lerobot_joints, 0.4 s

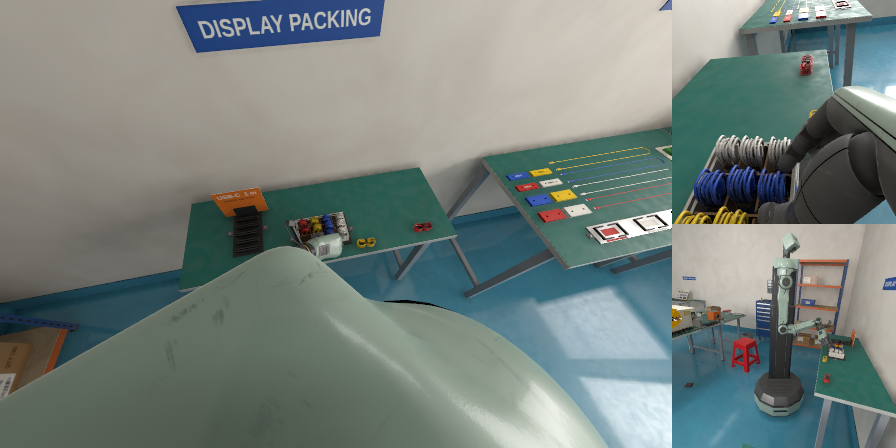R joints -90 -6 115 -52 -94 126, 275 406 854, 35 57 -75, 84 -54 -2, 21, tips 20 28 149, 20 85 150, 8 52 86, -13 49 77. Torso joints 632. Base. Head 56 59. Camera 68 57 1597, 29 43 -85, 83 -56 0
{"j1.pos": -89.6, "j2.pos": -5.8, "j3.pos": 115.0, "j4.pos": -52.0, "j5.pos": -94.4, "j6.pos": 126.0, "grip.pos": 18, "thumb_x.pos": 19.6, "thumb_y.pos": 28.3, "thumb_z.pos": 148.6, "index_x.pos": 19.8, "index_y.pos": 84.7, "index_z.pos": 150.2, "middle_x.pos": 8.3, "middle_y.pos": 51.6, "middle_z.pos": 85.9, "ring_x.pos": -13.5, "ring_y.pos": 48.7, "ring_z.pos": 76.6, "t1.pos": 632.3, "forward.pos": 0.0, "left.pos": 0.0, "turn_left.pos": 0.0, "pan.pos": 55.7, "tilt.pos": 58.7}

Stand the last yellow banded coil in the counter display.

{"j1.pos": -88.8, "j2.pos": -5.4, "j3.pos": 116.9, "j4.pos": -51.9, "j5.pos": -95.5, "j6.pos": 123.1, "grip.pos": 18, "thumb_x.pos": 19.4, "thumb_y.pos": 28.1, "thumb_z.pos": 148.6, "index_x.pos": 19.4, "index_y.pos": 84.1, "index_z.pos": 150.1, "middle_x.pos": 8.3, "middle_y.pos": 52.1, "middle_z.pos": 88.1, "ring_x.pos": -13.5, "ring_y.pos": 48.4, "ring_z.pos": 79.8, "t1.pos": 632.4, "forward.pos": -0.1, "left.pos": 0.0, "turn_left.pos": 0.0, "pan.pos": 55.6, "tilt.pos": 58.7}
